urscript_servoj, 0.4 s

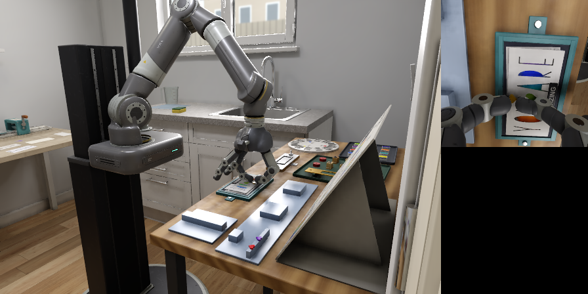R joints -66 33 -63 125 26 55 142, 476 93 25, 0 -1 -100, -100 -1 0, 4, tips 0 -17 158, 30 115 164, 0 11 160, -30 114 166. Torso joints 696. Camera 864 -718 379, -51 82 -26, 85 52 -2
servoj([-1.1601, 0.5729, -1.1003, 2.1741, 0.4525, 0.9625, 2.4825])
rq_move(248)
set_thumb([0.000, -0.017, 0.158])
set_index([0.030, 0.115, 0.164])
set_middle([0.000, 0.011, 0.160])
set_ring([-0.030, 0.114, 0.166])
set_torso([0.696])

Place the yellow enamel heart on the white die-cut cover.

servoj([-1.1498, 0.5773, -1.0896, 2.1784, 0.4668, 0.9533, 2.4728])
rq_move(252)
set_thumb([0.000, -0.016, 0.157])
set_middle([0.000, 0.009, 0.159])
set_ring([-0.030, 0.119, 0.162])
